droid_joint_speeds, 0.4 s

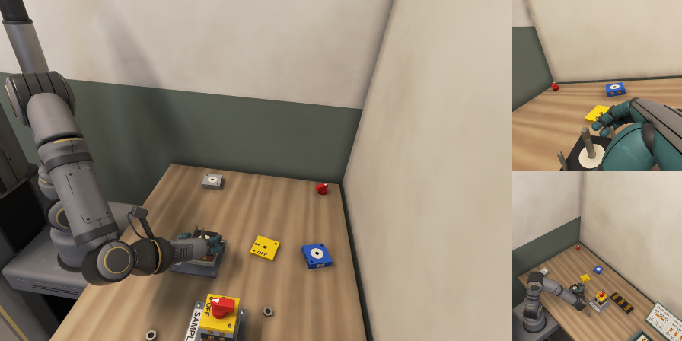R joints -39 3 -80 135 73 73 -64, 376 -20 905, -1 83 -56, 100 0 -1, 57, tips 12 5 105, 18 74 105, 3 75 105. Torso joints 414. Base. Camera 526 -449 1402, -8 82 -57, 99 13 6

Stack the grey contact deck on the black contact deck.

[0.35, -0.56, 0.84, -0.21, -0.72, -0.23, 0.59, 0.04, 0.002, -0.017, 0.001, 0.000, 0.016, 0.001, 0.000, 0.015, 0.000, 0.000, 0.000, 0.000, 0.000]
